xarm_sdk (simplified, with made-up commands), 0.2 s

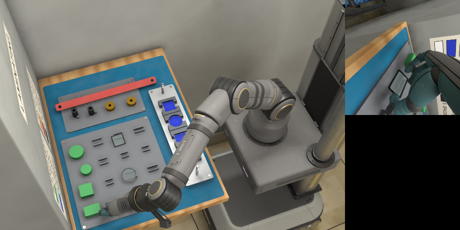R 598 163 831, 0 -49 -87, 100 -2 1, 30, tips 13 10 91, 13 69 91, 6 36 63. Base. Camera 614 655 1980, -18 -52 -83, -94 33 0
arm.set_servo_cartesian([598.0, 162.6, 831.3, 179.5, 29.4, 88.7])
arm.set_gripper_position(317)
arm.move_thumb(13.1, 10.0, 91.0)
arm.move_index(12.9, 69.1, 91.2)
arm.move_middle(5.5, 36.2, 62.5)
base.move(0.0, 0.0, 0.0)

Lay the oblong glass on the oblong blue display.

arm.set_servo_cartesian([597.8, 160.9, 828.2, 179.6, 29.3, 88.7])
arm.set_gripper_position(321)
arm.move_thumb(13.1, 9.9, 91.0)
arm.move_index(12.6, 69.4, 90.9)
arm.move_middle(5.5, 36.2, 62.6)
base.move(0.1, -0.2, 0.0)
